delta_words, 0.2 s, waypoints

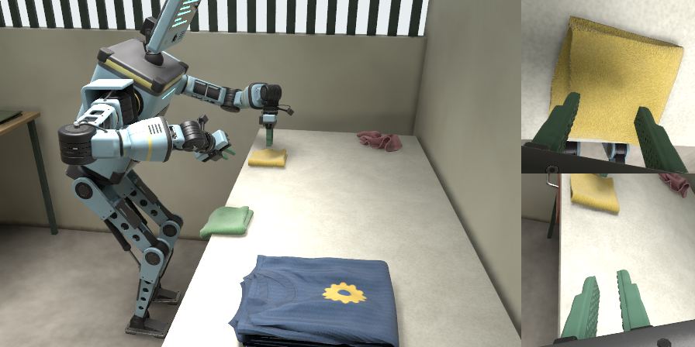R -106 561 1397, 48 55 69, 81 -58 -10, 20. L 41 665 1787, -2 98 -21, -13 -21 -97, 56. Base. Camera 1540, 0 41 91, 100 0 0

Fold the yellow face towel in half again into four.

R right 0 L left 1 down 8 near 15 tipaway 6 tipright 1
